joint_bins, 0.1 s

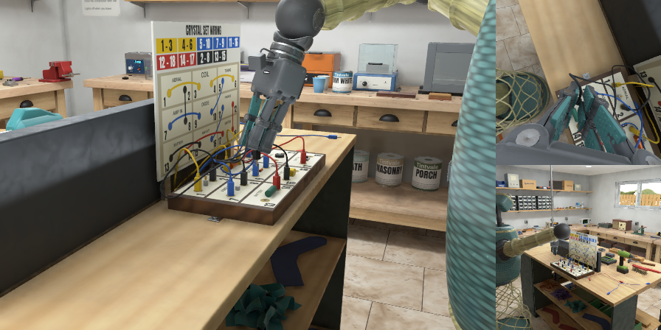R joints 119 42 71 133 -80 -56 19, 537 3 1027, 13 35 -93, 94 -35 0, 11. Torso joints 605. Base. Camera 52 684 1219, 57 -77 -27, -80 -60 2

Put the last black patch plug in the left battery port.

123 128 127 127 127 130 116 5 128 128 128 128
